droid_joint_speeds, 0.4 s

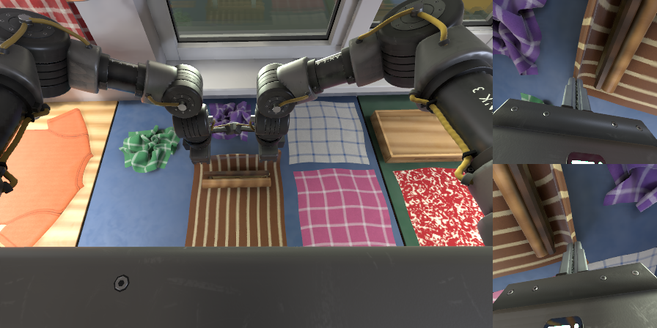R joints 85 4 -120 93 -59 -15 87, 492 -56 835, 15 0 -99, 99 3 15, 2. L joints 83 15 -116 100 -62 -20 85, 487 121 834, 15 0 -99, -99 -2 -15, 2. Torso joints 798. Base. Head 0 62. Camera 115 0 1475, 47 0 -88, 0 -100 0

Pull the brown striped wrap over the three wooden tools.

[0.02, -0.04, -0.05, 0.41, -0.14, -0.52, 0.44, 1.00, 0.00, -0.04, -0.07, 0.41, -0.15, -0.53, 0.46, 1.00, 0.000, 0.000, 0.000, 0.000, 0.00, 0.00]
